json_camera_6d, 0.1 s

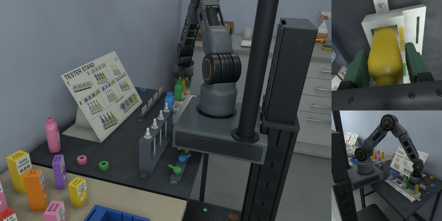R 92 -139 1486, -2 90 44, 96 15 -25, 54. Base. Camera 609, 2 -90 -44
{"arm": {"position": [0.092, -0.139, 1.486], "rotation": [0.292, -0.419, 0.860, 0.956, 0.148, -0.253], "gripper": 0.054}, "base": [0.000, 0.000, 0.000]}

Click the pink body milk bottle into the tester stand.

{"arm": {"position": [0.093, -0.151, 1.479], "rotation": [0.292, -0.412, 0.863, 0.956, 0.146, -0.254], "gripper": 0.054}, "base": [0.000, 0.000, 0.000]}
